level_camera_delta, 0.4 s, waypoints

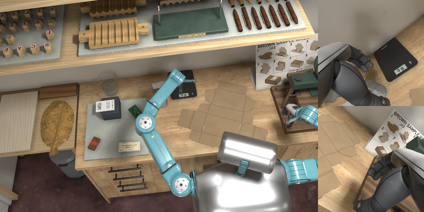R 530 1421 781, -6 100 -6, -3 6 100, 58, tips 15 10 124, 21 83 126, 4 83 125. L -3 1401 1003, 7 100 -6, 16 -7 -98, 70, tips 15 -5 124, 21 -89 126, 4 -89 125. Base. Camera 1676, -7 84 53, 100 8 0

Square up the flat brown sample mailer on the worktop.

R467578526493509508489t500506499i500493500m500493500 L547546476494511493501t500501500i500500500m500500500 B500501500
